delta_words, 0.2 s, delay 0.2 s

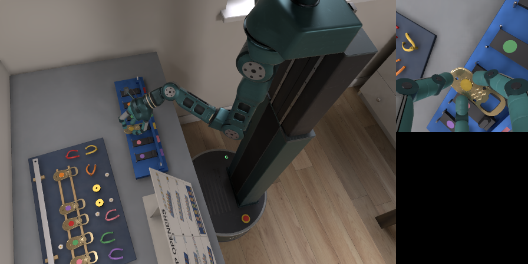R -178 1058 609, -41 90 -16, 86 44 25, 32, tips 0 -22 152, 22 13 153, -22 13 153. Base. Camera 1135, 7 87 49, 100 -9 0

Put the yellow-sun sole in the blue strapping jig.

R right 14 down 13 away 18 tipaway 0 close 15t500500500i486492494m513492494 B500500500
